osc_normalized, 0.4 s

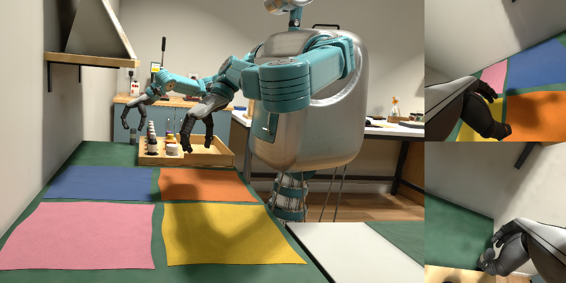R 565 -276 875, 7 16 -98, 91 -42 0, 41, tips 15 19 125, 21 75 125, 4 75 126. L 402 203 930, 0 0 -100, -82 -57 0, 60, tips 15 -10 124, 21 -85 125, 4 -84 125. Base. Camera 570 1006 1131, -24 -94 -22, -97 23 9

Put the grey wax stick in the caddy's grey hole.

[0.000, 0.002, -0.086, 0.000, 0.000, 0.000, 0.14, 0.000, 0.000, 0.000, 0.000, 0.000, 0.000, 0.000, 0.000, 0.000, 0.000, 0.000, 0.000, 0.000, 0.000, 0.000, -0.25, 0.000, 0.000, 0.000, 0.000, 0.000, 0.000, 0.000, 0.000, 0.000, 0.000, 0.000, 0.000]
